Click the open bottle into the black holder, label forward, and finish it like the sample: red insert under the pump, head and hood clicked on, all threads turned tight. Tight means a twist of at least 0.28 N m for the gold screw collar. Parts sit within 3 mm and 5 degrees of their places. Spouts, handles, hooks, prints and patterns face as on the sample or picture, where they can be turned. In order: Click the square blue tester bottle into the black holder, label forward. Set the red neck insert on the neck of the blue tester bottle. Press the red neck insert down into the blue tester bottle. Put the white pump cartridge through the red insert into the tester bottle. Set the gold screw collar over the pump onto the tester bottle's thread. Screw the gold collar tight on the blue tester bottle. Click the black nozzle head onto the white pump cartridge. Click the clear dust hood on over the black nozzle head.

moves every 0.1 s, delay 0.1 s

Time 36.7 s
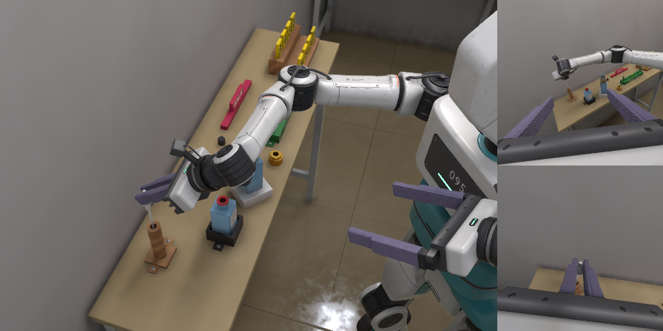C548 R438711421425561525531500595014e521683471 L546670377428539558566511575128e583707300

R510479504501496500500
R520492509500492500500
R532498514500488500500
R542501518500485500500
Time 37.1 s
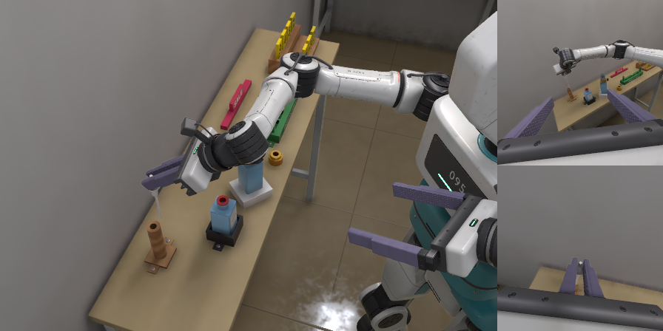C548 R445703423423561518523500597014e522679477 L546670377428539558566511575128e583707300

R547502520500482500500
R549503520500482499500
R546503519500483499500e523505552
R541503516500485499500e525503547
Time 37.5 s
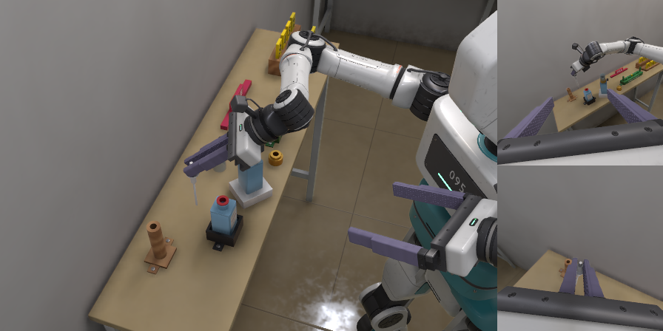C548 R465704432420561498497500600014e528682502 L546670377428539558566511574128e583707300

R531502512500489499500
R520502507500493499500
R510502503500496499500
hold
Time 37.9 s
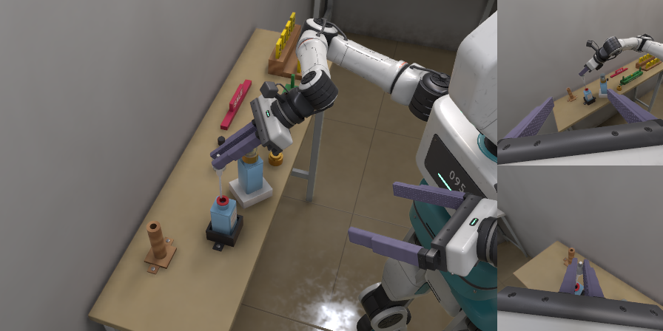C548 R477704436422561485481500598014e538684518 L546670377428539558566511575128e583707300

hold
hold
R499505500
R499511500
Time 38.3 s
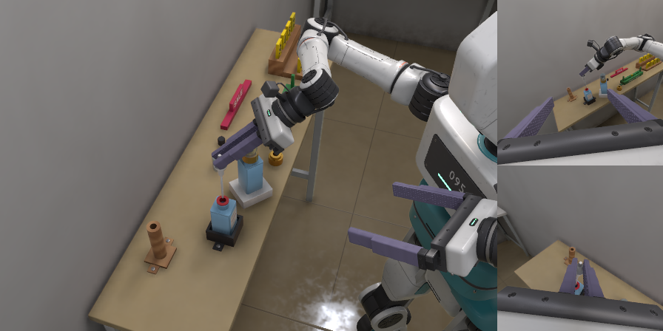C548 R477705436422561485481500598014e538684518 L546670377428539558566511575128e583707300

R499518500
R500524500
R500531500
R500536500
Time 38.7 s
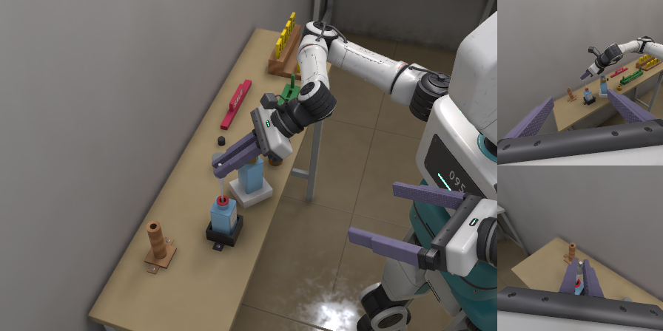C548 R477716436422561485481500598014e538688519 L546670377428539558566511575128e583707300

R500536500
R500533500e502509502
R500528500
R500523500
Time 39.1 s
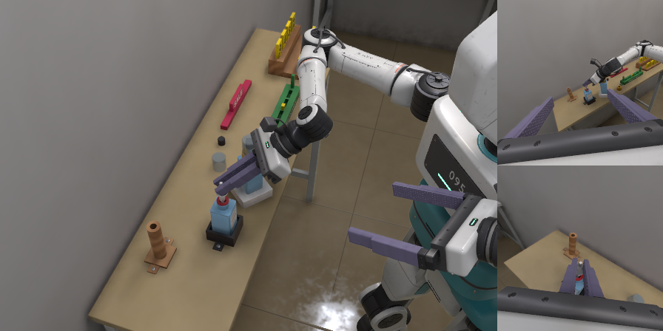C548 R477729436422561485481500598014e539693520 L546670377428539557566511575128e583707300

R501518500500500499500
R501513500
R500505500
R500501500
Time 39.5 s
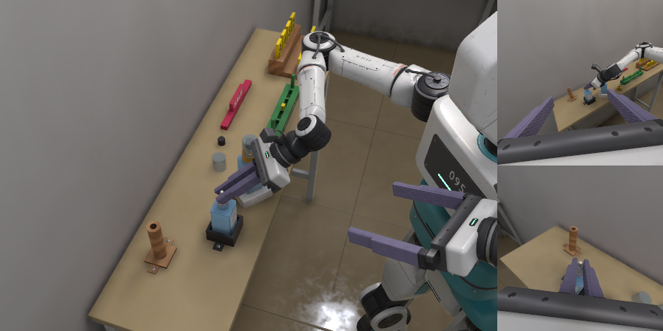C548 R477735436422561485481500598014e540696521 L546670377428539557566511575128e583707300

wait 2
R500501500500500500540
R500501500500500500540
R500501500500500500540
R500501500500500500540
R500499500500500500532
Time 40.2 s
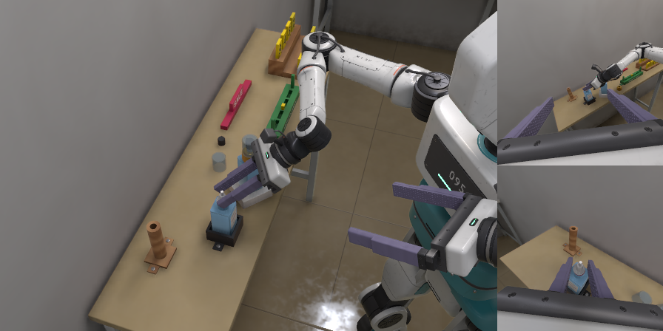C548 R477735436422561485481500598046e540696521 L546670377428539558566511575128e583707300

hold
hold
hold
hold
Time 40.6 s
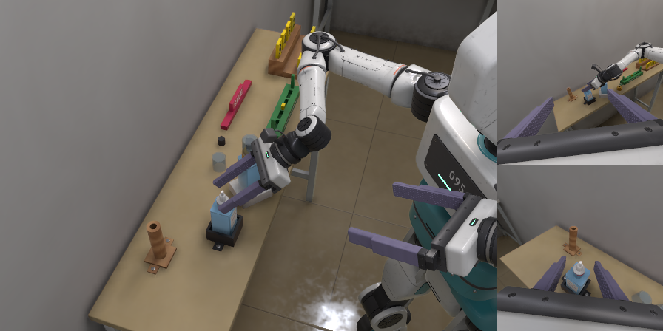C548 R477735436422561485481500598067e540696521 L546670377428539558566511575128e583707300

hold
R506495501
R514488503500499499500
R519477507501494497500
R520469513502487494500
